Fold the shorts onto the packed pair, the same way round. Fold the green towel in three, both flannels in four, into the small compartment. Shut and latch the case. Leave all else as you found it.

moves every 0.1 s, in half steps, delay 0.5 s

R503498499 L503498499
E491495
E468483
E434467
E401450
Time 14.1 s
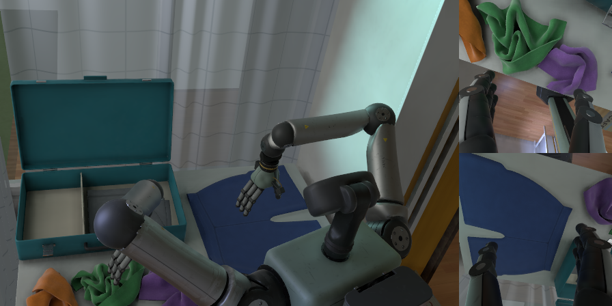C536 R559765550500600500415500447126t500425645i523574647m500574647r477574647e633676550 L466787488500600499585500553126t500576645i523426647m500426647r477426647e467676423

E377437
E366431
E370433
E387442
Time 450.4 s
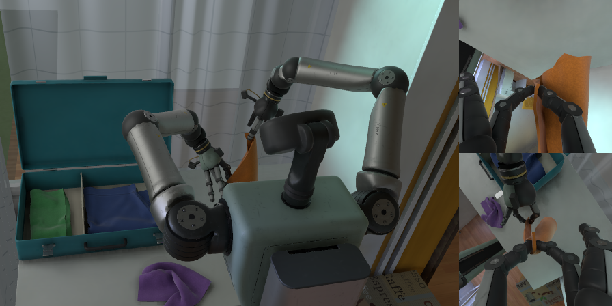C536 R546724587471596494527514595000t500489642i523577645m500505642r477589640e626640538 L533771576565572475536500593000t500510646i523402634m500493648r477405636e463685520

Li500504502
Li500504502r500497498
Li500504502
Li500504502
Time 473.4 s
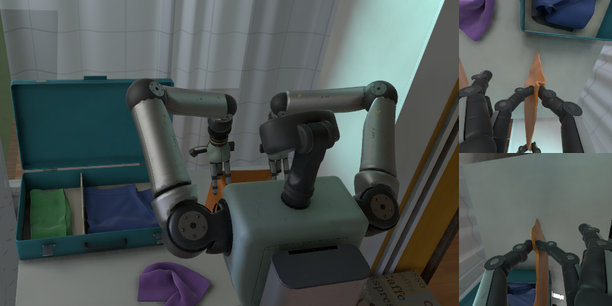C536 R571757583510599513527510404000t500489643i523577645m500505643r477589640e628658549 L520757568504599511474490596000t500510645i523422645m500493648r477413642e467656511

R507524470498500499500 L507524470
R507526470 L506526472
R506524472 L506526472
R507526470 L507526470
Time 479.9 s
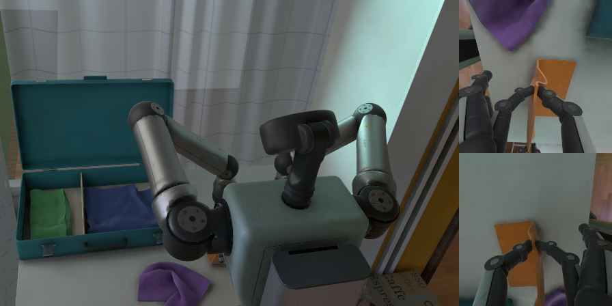C536 R581795545513599504526500404000t500489643i523577645m500505643r477589640e629681557 L530796531507600502474500597000t500510645i523422645m500492648r477413642e467677521

hold
hold
hold
hold
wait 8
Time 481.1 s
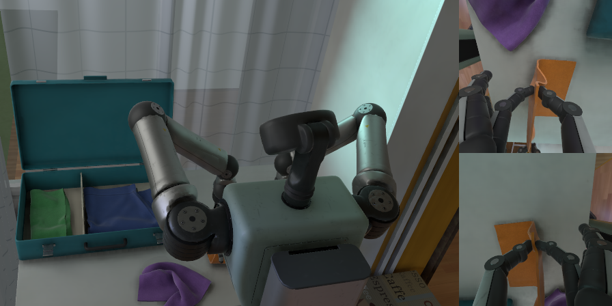C536 R581795545513599504526500404000t500489643i523577645m500505643r477589640e629681557 L530796531507600502474500597000t500510645i523422645m500492648r477413642e467677521

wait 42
R500500500
R500500500498500499500 L498500499498500499500
R499502502 L497502501
R497502505498502499500 L496504503496500500500
R497502507496502500500 L497504505496500500500
R495504511494500499500 L496504509495500497500
R493508514491500500500 L493508514493500497500
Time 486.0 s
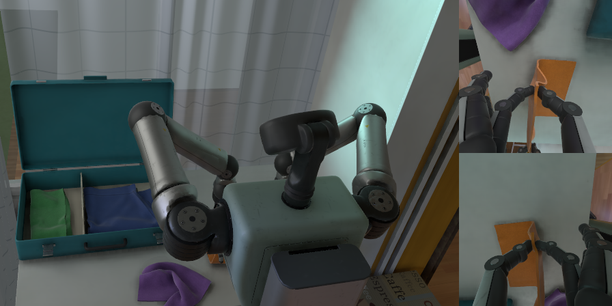C536 R581796545513599504527500404000t500489643i523577645m500505643r477589640e629681557 L530796531507600502474500597000t500510645i523422645m500492648r477413642e467677521

R491512520488500501500 L491512520490500498500
R490516526487502500500 L491516524488500497500
R491518529486502498500 L492520527486502496500
R490520531484500497500 L491522529485502495500
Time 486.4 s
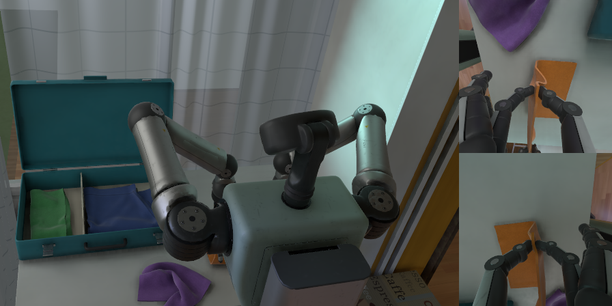C536 R581796547513599501526498403000t500489643i523577645m500505643r477589640e629681558 L529797532507600499474502597000t500510645i523422645m500492648r477413642e467678521

R490524531484500497500 L490524531485500495500
R491528533485502495500m500470480 L490526531485500495500
R491528533485502495500e462538506 L491526529483500494500
R492528532483500494500e460548505 L491528529483500494500e523546513
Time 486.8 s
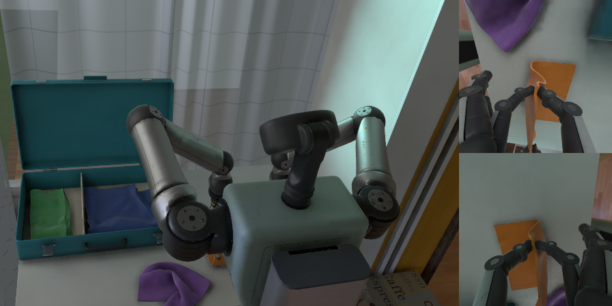C536 R579799551513599493525490404000t500489643i523577645m500505643r477589640e629684558 L528799536509599492474510596000t500510645i523422645m500492648r477413642e466681521

R493530530483500494500 L492532527482500496500e530550516
R492532527483502494500 L490534526482500496500e540546519
R492534527483502494500 L491534524483502494500e545550517
R493532523485502495500t500522488 L492530523485502495500e547554513
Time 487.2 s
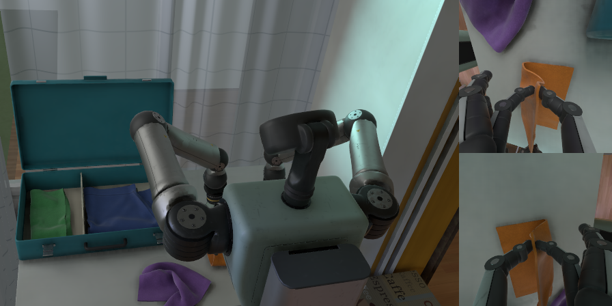C536 R577804558516597481524477406000t500489642i523577645m500506643r477589640e623689559 L526805543513597480476522594000t500509645i523422645m500492648r477413642e468687523

R495526520486500496500 L494526517486500496500e548550511
R497524516488500497500 L496524514490500498500e549546510
R496518514493500497500 L496518509492500498500e546538506
R498514508495500497500 L497514505494500499500e541534506
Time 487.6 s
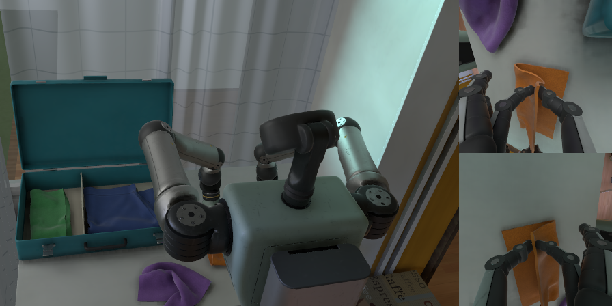C536 R575811565519593468523464410000t500489642i523577645m500506643r477589640e613698560 L524812549516593467477536590000t500509645i523422645m500492648r477413642e474696526

R498508504496500498500 L498510504496500500500
R499506502496500498500 L499506502
R499502502 L500504500498500499500
R500502500 L499502497498500499500
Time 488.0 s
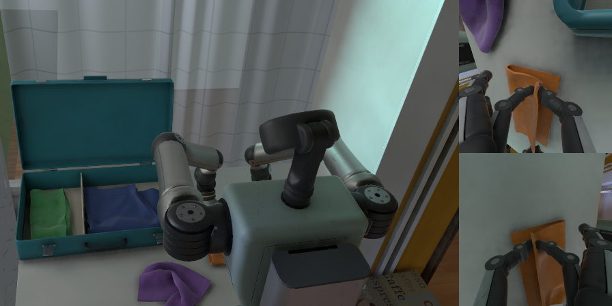C536 R574817570522588458521453414000t500490642i523577645m500506643r477589640e600706559 L523818554519588457479546586000t500509645i523422645m500492648r477413642e483706528

R501500498498502499500 L499500497498500499500
R502500496
R502498496500500500500
hold
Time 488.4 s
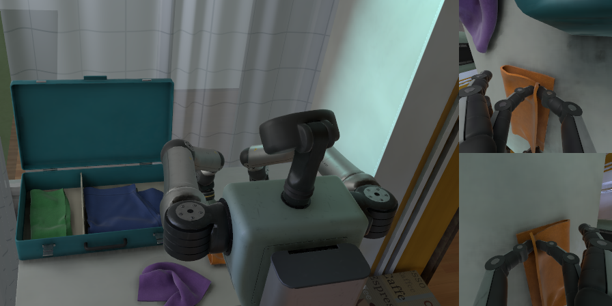C536 R573820572523586454520450416000t500490642i523577645m500506643r477589640e593711556 L522820555519586453479550584000t500509645i523422645m500492648r477413642e489711528

hold
hold
hold
hold
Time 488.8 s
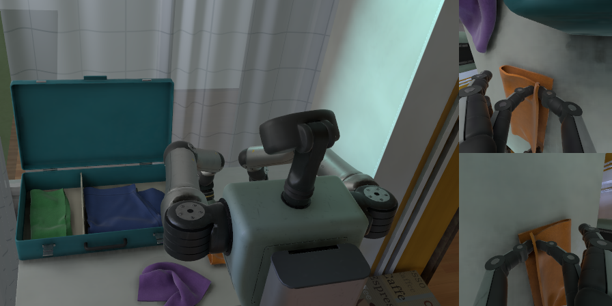C536 R573820573523585453520449417000t500490642i523577645m500506643r477589640e590713555 L522821555520586452479551583000t500509645i523422645m500492648r477413642e491712528

R503498495
hold
hold
hold
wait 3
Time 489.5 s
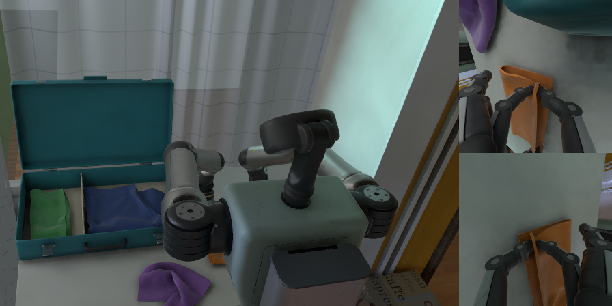C536 R573820573523585453520449416000t500490642i523577645m500506643r477589640e591712556 L522821555520586452479551583000t500509645i523422645m500492648r477413642e491712528

hold
hold
hold
hold
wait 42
